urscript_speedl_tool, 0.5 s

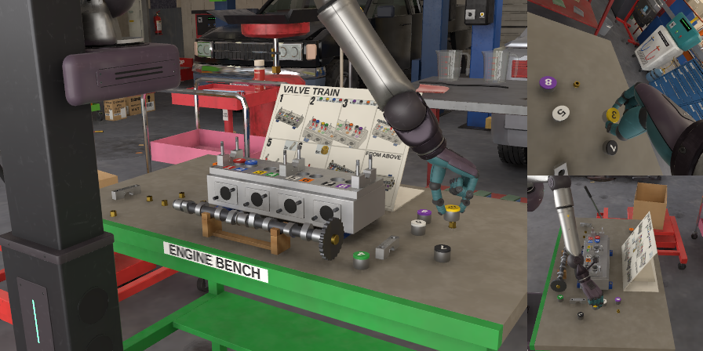R 365 414 1200, 0 100 0, 98 0 19, 14, tips 15 26 124, 15 67 125, 7 44 64, -10 41 57, -21 41 52. Base. Camera 499, -1 27 96, 100 3 0

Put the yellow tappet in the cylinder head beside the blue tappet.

speedl(in_tool([0.014, -0.012, -0.056, 0.00, 0.00, -0.06]), a=5)
rq_move(254)
set_thumb([0.000, 0.000, 0.000])
set_index([0.000, 0.000, 0.000])
set_middle([0.000, 0.002, -0.001])
set_ring([-0.002, 0.002, -0.001])
set_little([-0.001, 0.002, -0.002])
set_base([0.000, 0.000, 0.000])
